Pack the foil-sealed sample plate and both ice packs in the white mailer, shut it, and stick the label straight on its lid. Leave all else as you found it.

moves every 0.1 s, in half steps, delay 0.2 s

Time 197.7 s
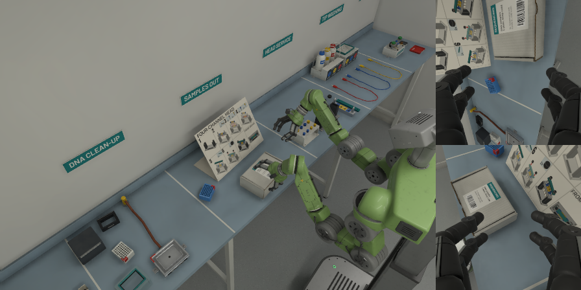C545 R571803573438574475464500593080t518451647i518547647m482548647r482452647e650792532 L542804502461581544553559439123t518570647i518431647m482431647r482569647e602807431

R501498496t500485500i500518499m500518499r500482499 Lt500502499r500501500
Rm500512500r500488500
Rt500494500i500506500
Rt500496499
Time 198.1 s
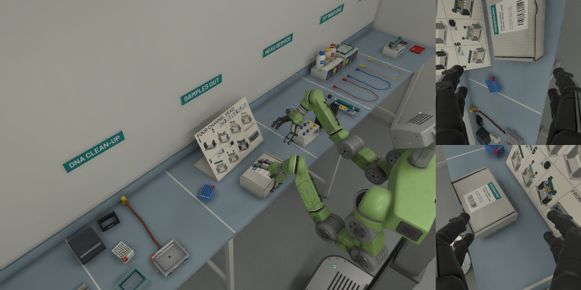C545 R571803573438574475464500593124t518431647i518571646m482571646r482429646e650793532 L543804502461581544553559439126t518574647i518426647m482426647r482574647e602807431

Rt500498499
Rt500499500
hold
hold
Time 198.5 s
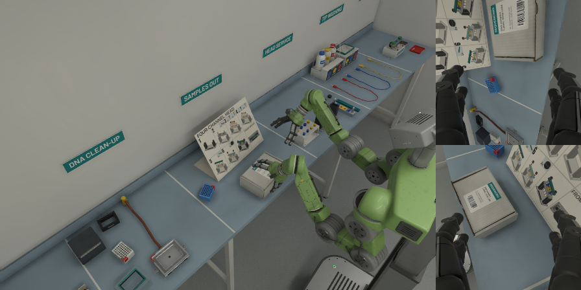C545 R571803573438574475464500593126t518426646i518574646m482574647r482426647e650793532 L543804502461581544553559439126t518574646i518426647m482426647r482575647e602807431

hold
hold
hold
hold
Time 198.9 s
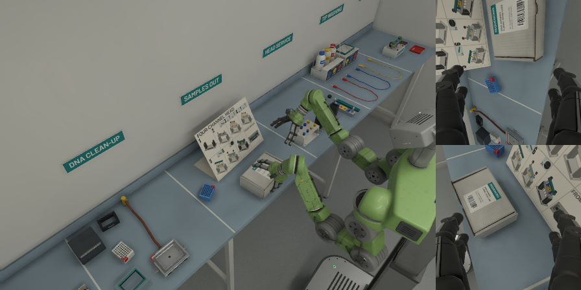C545 R571803573438574475464500593126t518426647i518574647m482574647r482426647e650793532 L543804502461581544553559439126t518574646i518426647m482426647r482575647e602807431

hold
hold
hold
hold
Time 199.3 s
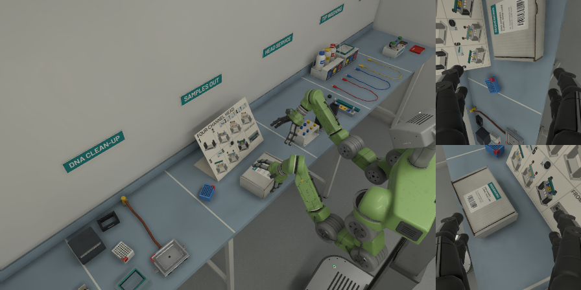C545 R571803573438574475464500593126t518426647i518574647m482574647r482426647e650793532 L543804502461581544553559439126t518574646i518426647m482426647r482575647e602807431

done
